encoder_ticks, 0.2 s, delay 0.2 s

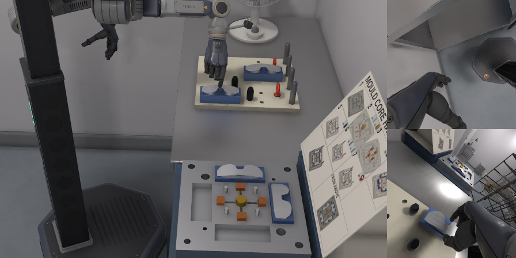R joints -62 64 89 70 -100 -93 107, 447 -140 89, 0 0 -100, -43 -90 0, 21, tips 14 22 124, 15 72 125, 6 43 74, -10 40 66, -22 39 59. L joints -11 -41 13 135 -1 -100 0, 116 258 63, -67 14 -73, -75 -9 66, 96, tips 15 12 123, 21 -106 124, 4 -106 125, -13 -107 122, -28 -104 102. Torso joints 691. Base. Camera -244 -1524 1087, 31 72 -62, 92 -39 1
1344,2775,3061,2846,905,991,3267,21,14,22,124,15,72,125,6,43,74,-10,40,66,-22,39,59,1924,1581,2196,3586,2038,913,2043,96,15,12,123,21,-106,124,4,-106,125,-13,-107,122,-28,-104,102,691,0,0,2048

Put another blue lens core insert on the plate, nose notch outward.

1347,2773,3060,2847,906,993,3264,21,15,21,124,15,72,125,6,43,75,-10,40,65,-21,39,59,1924,1581,2196,3586,2038,913,2043,96,15,12,123,21,-106,124,4,-106,125,-13,-107,122,-28,-104,102,691,0,0,2048
